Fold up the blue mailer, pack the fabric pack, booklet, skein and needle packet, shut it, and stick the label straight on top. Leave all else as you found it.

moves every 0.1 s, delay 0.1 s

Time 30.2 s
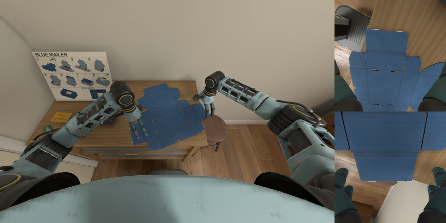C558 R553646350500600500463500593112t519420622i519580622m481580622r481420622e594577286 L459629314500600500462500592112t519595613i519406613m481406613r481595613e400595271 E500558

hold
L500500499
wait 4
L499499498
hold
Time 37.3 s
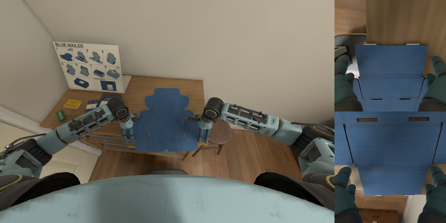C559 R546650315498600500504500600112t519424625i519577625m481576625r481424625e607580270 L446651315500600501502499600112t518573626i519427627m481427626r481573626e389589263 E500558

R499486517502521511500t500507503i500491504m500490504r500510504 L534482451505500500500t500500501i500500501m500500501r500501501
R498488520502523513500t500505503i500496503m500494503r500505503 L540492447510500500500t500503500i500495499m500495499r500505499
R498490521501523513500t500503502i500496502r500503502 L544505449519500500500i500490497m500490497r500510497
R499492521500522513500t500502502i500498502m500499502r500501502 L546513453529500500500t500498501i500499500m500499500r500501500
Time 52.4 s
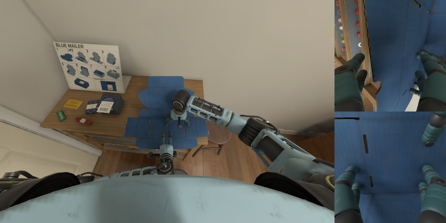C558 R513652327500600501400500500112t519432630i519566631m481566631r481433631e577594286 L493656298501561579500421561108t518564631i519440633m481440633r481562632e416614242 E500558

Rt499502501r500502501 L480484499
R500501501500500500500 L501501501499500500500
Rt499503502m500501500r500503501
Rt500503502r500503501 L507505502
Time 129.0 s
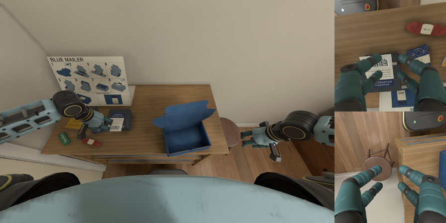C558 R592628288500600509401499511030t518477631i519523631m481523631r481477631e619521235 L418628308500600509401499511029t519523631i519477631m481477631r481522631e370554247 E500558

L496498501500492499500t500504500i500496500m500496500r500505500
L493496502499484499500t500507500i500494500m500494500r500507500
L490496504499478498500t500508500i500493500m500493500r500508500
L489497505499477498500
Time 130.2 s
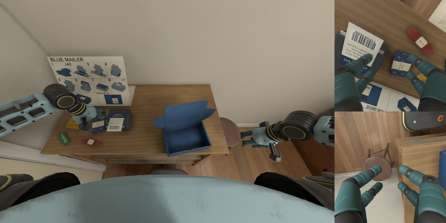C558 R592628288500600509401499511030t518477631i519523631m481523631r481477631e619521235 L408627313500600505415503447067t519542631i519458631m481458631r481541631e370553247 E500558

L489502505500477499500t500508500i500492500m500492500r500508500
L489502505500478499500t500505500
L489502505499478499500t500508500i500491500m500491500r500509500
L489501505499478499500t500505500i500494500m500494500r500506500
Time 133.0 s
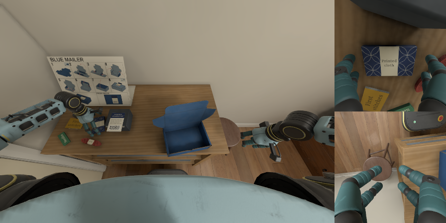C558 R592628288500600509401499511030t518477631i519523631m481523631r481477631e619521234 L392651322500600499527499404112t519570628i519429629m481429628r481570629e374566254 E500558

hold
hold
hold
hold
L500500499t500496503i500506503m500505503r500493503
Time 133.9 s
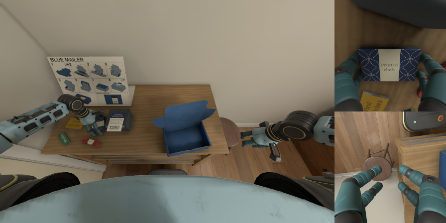C558 R592628288500600509401499511030t518477631i519523631m481523631r481477631e619521235 L392653323500600500527500404104t519560631i519439631m481439631r481559631e374568255 E500558

Li500501500m500502500r500500501
Lt500496501i500509502m500508502r500493502
Lt500493503i500517504m500516504r500485503
Lt500489503i500524504m500523504r500479502
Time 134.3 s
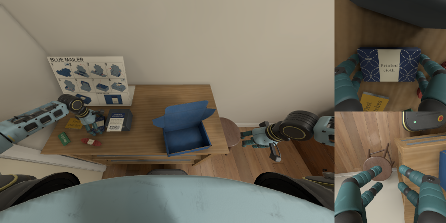C558 R592628288500600509401499511030t518477631i519523631m481523631r481477631e619521235 L392653323500600499527500404101t519558631i519440630m481440630r481558631e374568255 E500558

Li500521504m500521504
hold
Lr500480502
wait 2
L500496499
L500491499
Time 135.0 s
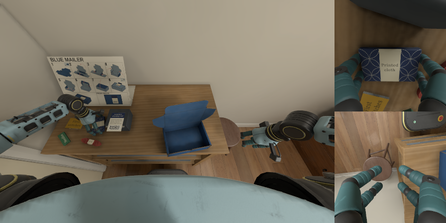C558 R592628288500600509401499511030t518477631i519523631m481523631r481477631e619521235 L392653323500600500527500404100t519558631i519441631m481441631r481558631e374568255 E500558

L500481499
L501472500500502500500
L503459507501511500500
L509449515501522500500e498486504
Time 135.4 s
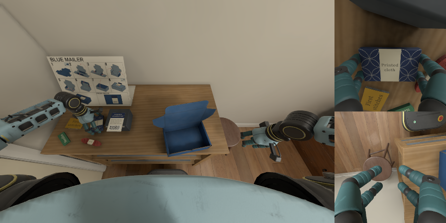C558 R592628288500600509401499511030t518477631i519523631m481523631r481477631e619521234 L392646323500600500525500403100t519558631i519441631m481441631r481558631e373564253 E500558

L521448518501530500500e501491511
L536455516501533500500e504499515
L550468504501534501500
L557479491501533501500
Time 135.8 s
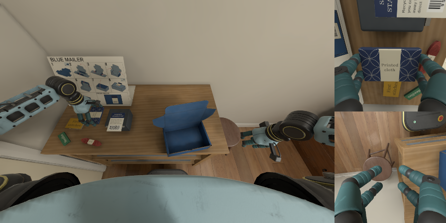C558 R592628288500600509401500511030t518477631i519523631m481523631r481477631e619521235 L399631328500600502495502400100t519558631i519441631m481441631r481558631e373562256 E500558

L559489479501532501500
L558495471501530501500
L558500465501528501500
L558503461501527501500
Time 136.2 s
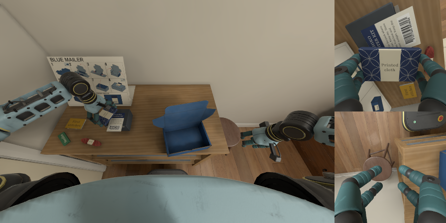C558 R592628288500600509401499511030t518477631i519523631m481523631r481477631e619521234 L421625322499600504453503412100t519558631i519441631m481441631r481558631e375564260 E500558

L557505460501526501500
L555506461500525501500
L555506463500524501500
L555506464500524501500
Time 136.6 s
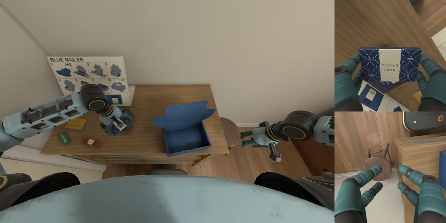C558 R592628288500600509401499511030t518477631i519523631m481523631r481477631e619521235 L441627308498600506427503431100t519558631i519441631m481441631r481558631e379571265 E500558

L557505465500523501500e527527529
L558505466500523501500
L558503469501522501500
L559503473501521501500
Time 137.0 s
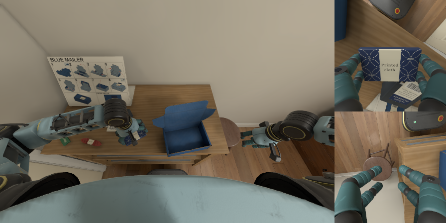C558 R592628288500600509401500511030t518477631i519523631m481523631r481477631e619521235 L459629297498600507412501452100t519558631i519441631m481441631r481558631e387578272 E500558

L561501477501520501500
L564500481500520501500e562509540
L566498487500519501500e566493544
L566497493500517501500e567482542
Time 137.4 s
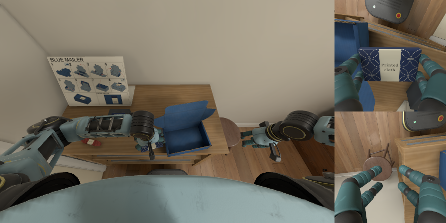C558 R592628288500600509401500511030t518477631i519523631m481523631r481477631e619521235 L484630288498600509402499478100t519558631i519441631m481441631r481558631e413586289 E500558

L565496501500514500500e566479533
L563495508500511500500e562483522
L560495517
L557498523500501499500
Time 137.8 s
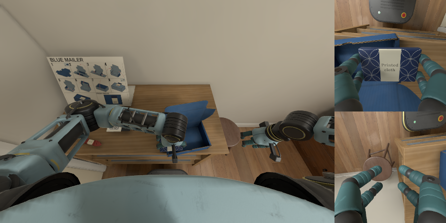C558 R592628288500600509401499511030t518477631i519523631m481523631r481477631e618521234 L507629289497600509400497495100t519558631i519441631m481441631r481558631e436580298 E500558

L552506529500492497500
L545517530500485496500
L528528522500486497500
L512536512
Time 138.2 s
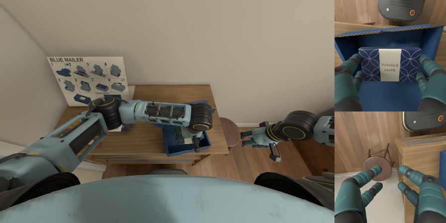C558 R592628288500600509401499511030t518477631i519523631m481523631r481477631e618521234 L523631297497600508401498488100t519558631i519441631m481441631r481558631e448580298 E500558

L502540503
L498541501501499498500
L498535500
L498527500
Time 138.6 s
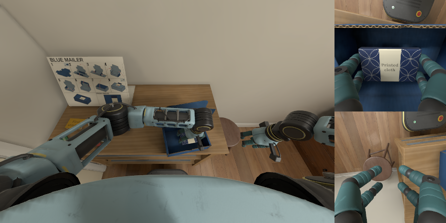C558 R592628288500600509401499511030t518477631i519523631m481523631r481477631e618521234 L527644300497600508402499482100t519558631i519441631m481441631r481558631e452584294 E500558

L498516500
hold
hold
hold
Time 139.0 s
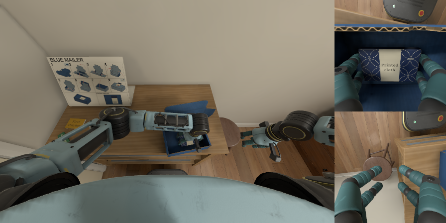C558 R592628288500600509401499511030t518477631i519523631m481523631r481477631e618521234 L527651300498600509402499481100t519558631i519441631m481441631r481558631e452587293 E500558

hold
Lt500491502i500514503m500514503r500485503
Lt500497501i500505501m500505501r500495501
Lt500501500i500499500m500499500r500501500
Lt500503500i500497500m500497500r500503500
Lt500505500i500495500m500495500r500505500
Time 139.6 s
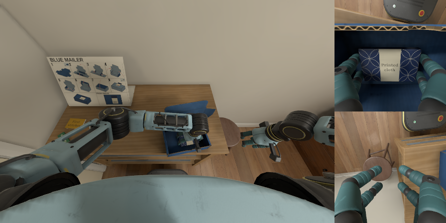C558 R592628288500600509401499511030t518477631i519523631m481523631r481477631e618521234 L527651300498600509402500481105t519560631i519439631m481439631r481560631e452587293 E500558

Lt500508500i500493500m500493500r500508500
Lt500505500i500496500m500496500r500505500
Li500499500m500499500
L499497499
L499481499
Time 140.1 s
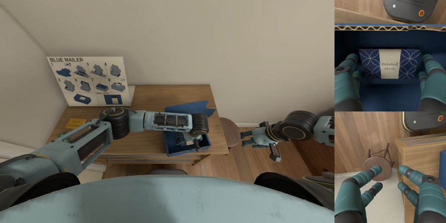C558 R592628288500600509401499511030t518477631i519523631m481523631r481477631e618521234 L527651300498600509402500481112t519567631i519433631m481433631r481566631e452587293 E500558

L499464499
L500451499
L496450498499501500500t500502499i500498499m500498499r500502499
L476460494498505500500
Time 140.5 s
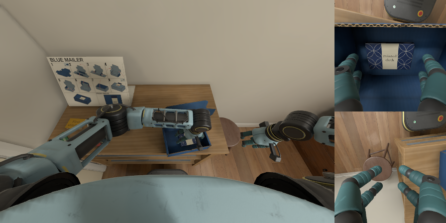C558 R592628288500600509401499511030t518477631i519523631m481523631r481477631e618521234 L527639300498600509402500481112t519566631i519434631m481434631r481566631e451583296 E500558

L452473489497509500500
L433484487496512500500
L425489487495512501500
L424493489495511501500
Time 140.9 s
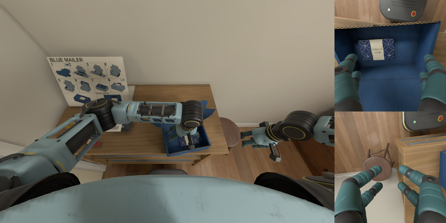C558 R592628288500600509401499511030t518477631i519523631m481523631r481477631e618521234 L513630298500600506401501490112t519568630i519432630m481432630r481568630e437582297 E500558

L426496491496510501500
L428497494496509501500
L428498497497508501500
L427499501497506501500
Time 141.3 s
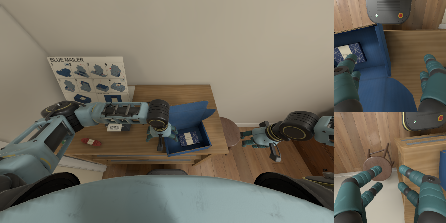C558 R592628288500600509401499511030t518477631i519523631m481523631r481477631e618521234 L488628295501600502400501503112t519568630i519432630m481432630r481568630e411579293 E500558

L426499504497505501500
L427499508498504501500
L428498510498503501500
L429498513499502501500
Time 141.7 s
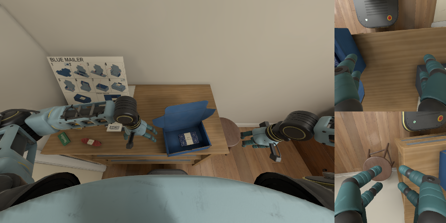C558 R592628288500600509401499511030t518477631i519523631m481523631r481477631e619521234 L460627297501600499401501510112t519568630i519432630m481432630r481568630e384569274 E500558

L429498516
L429498518
L429497519
L429497519
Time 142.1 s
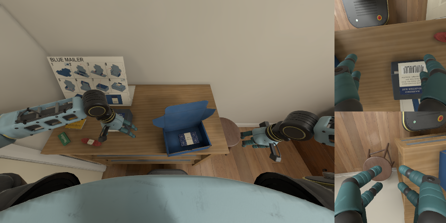C558 R592628288500600509401499511030t518477631i519523631m481523631r481477631e619521235 L438627302501600498401502512112t519568630i519432630m481432630r481568630e375561261 E500558

L429497520
L430498520501499501500
L431498520
L432499519501498501500
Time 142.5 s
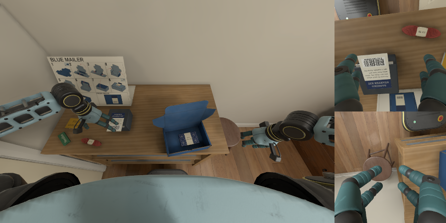C558 R592628288500600509401499511030t518477631i519523631m481523631r481477631e619521235 L413626310501600498401502511112t519568630i519432630m481432630r481568630e370554249 E500558

L432500518
L432501518501498501500
L433503517
L432505517501498502500
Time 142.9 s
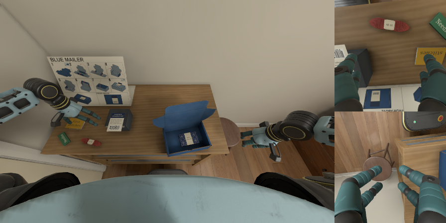C558 R592628288500600509401499511030t518477631i519523631m481523631r481477631e619521235 L386626318501600499400502509112t519568630i519432630m481432630r481568630e370552246 E500558

L432509516
L435516515501498502500
L443521513
L462518508
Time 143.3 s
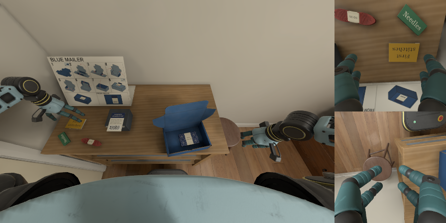C558 R592628288500600509401499511030t518477631i519523631m481523631r481477631e619521235 L362630324501600499400501507112t519568630i519432630m481432630r481568630e371556252 E500558

L482510503
hold
hold
hold
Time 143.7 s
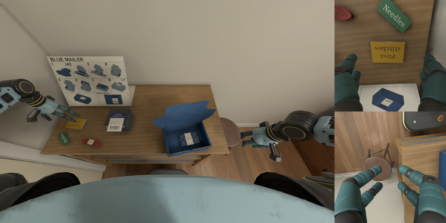C558 R593628288500600509401499511030t518477631i519523631m481523631r481477631e619521234 L355633325500600500400500507112t519568630i519432630m481432630r481568630e372557254 E500558

hold
hold
L501500500
hold
L501499500
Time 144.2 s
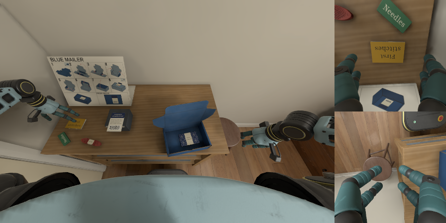C558 R593628288500600509401499511030t518477631i519523631m481523631r481477631e619521234 L355634325500600500400500507112t519568630i519432630m481432630r481568630e372557254 E500558

L501499500
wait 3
L503515500e502503505
L504531501e504507511
L505539501
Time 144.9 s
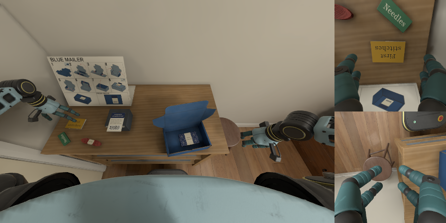C558 R592628288500600509401499511030t518477631i519523631m481523631r481477631e619521235 L355636326500600500400500507112t519568630i519432630m481432630r481568630e373559256 E500558

L503536500
L502531499
L501525499
L501516499
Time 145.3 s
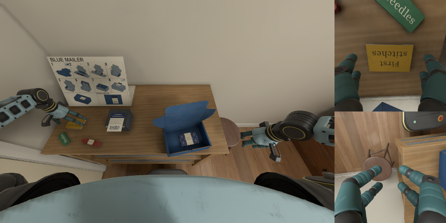C558 R593628288500600509401499511030t518477631i519523631m481523631r481477631e619521234 L356649326500600499400500507112t519568630i519432630m481432630r481568630e375563259 E500558

hold
hold
hold
hold
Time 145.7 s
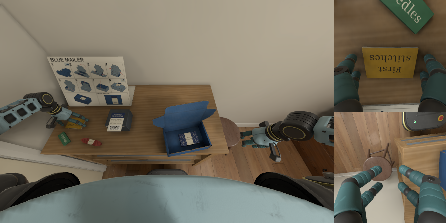C558 R593628288500600509401499511030t518477631i519523631m481523631r481477631e619521235 L356652326500600500400500507112t519568630i519432630m481432630r481568630e375564260 E500558

Lt500494501i500506501m500505501r500495501
Lt500488501i500512501m500511501r500488501
Lt500489501i500512501m500512501
Lt500488500i500512500m500512500r500487500
Lt500488500i500511500m500512500r500488500
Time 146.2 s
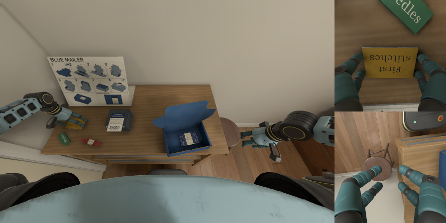C558 R592628288500600509401499511030t518477631i519523631m481523631r481477631e619521235 L356652326500600500400500507095t519555631i519444631m481444631r481556631e375564260 E500558

Lt499500500i500499500m500503500r500488500
Lt500496501i500509502m500509502r500492502
Lt500492501i500513501m500512501r500489501
Li500512501m500511501r500493501
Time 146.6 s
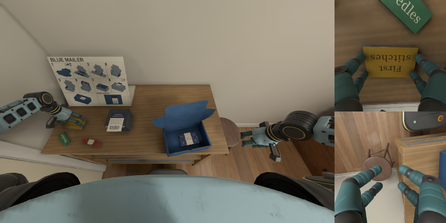C558 R592629288500600509401499511030t518477631i519523631m481523631r481477631e619521235 L356652326500600500400500507084t519550632i519450632m481450632r481547632e375563260 E500558

Li500511500m500510500r500493500
Lt500496500i500508500m500508500r500492500
Lt500495500i500509500m500509500r500490500
Lt500494500i500510500m500510500r500489500
Lt500493500i500512500m500512500r500487500
Lt500492500i500514500m500513500r500486500
L500498499t500491500i500515500m500515500r500484500
L500492499t500490500i500517500m500517500r500483500
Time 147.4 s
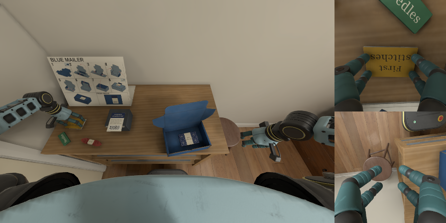C558 R592628288500600509401499511030t518477631i519523631m481523631r481477631e619521235 L356652326500600500400500507075t519546632i519455632m481455632r481546632e375563260 E500558

L500482499t500489500i500518499m500518499r500481499
L503473499t500488500i500520499m500520499r500480499
L518464498t500487500i500521499m500521499r500478499
L536460498t500486499i500523498m500523498r500476498
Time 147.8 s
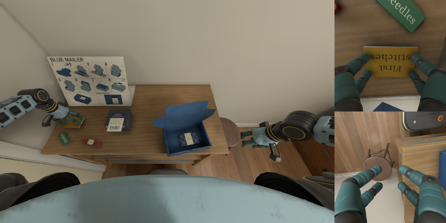C558 R593628288500600509401500511030t518477631i519523631m481523631r481477631e619521234 L358644326500600500400500507075t519546632i519455632m481455632r481546632e373560256 E500558

L551462495500501500500t500485499i500524498m500524498r500475498
L558468493t500484499i500526497m500526497r500474497
L563475490499501499500t500483499i500527497m500527497r500472497
L565480487t500482499i500529497m500529497r500471497
